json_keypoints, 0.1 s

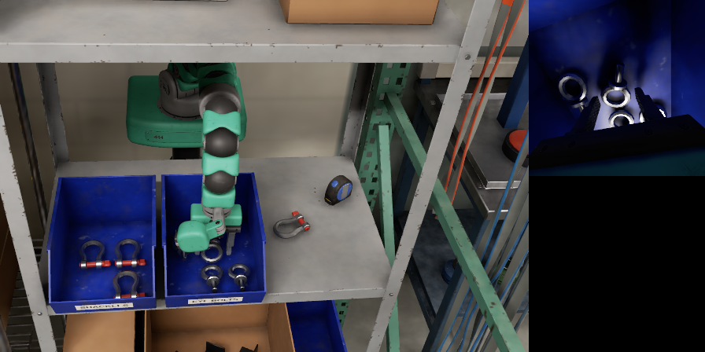R 738 36 29, 3 -4 -100, 3 100 -4, 62. Camera 1757 -60 1137, -75 15 -65, 13 99 8
{"arm": {"points": [734.5, 40.8, 149.0, 737.2, -5.0, 30.8, 739.7, 76.7, 27.5]}}

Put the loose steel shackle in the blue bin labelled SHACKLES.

{"arm": {"points": [726.2, 41.5, 192.4, 735.8, -3.0, 74.1, 727.5, 78.3, 71.0]}}
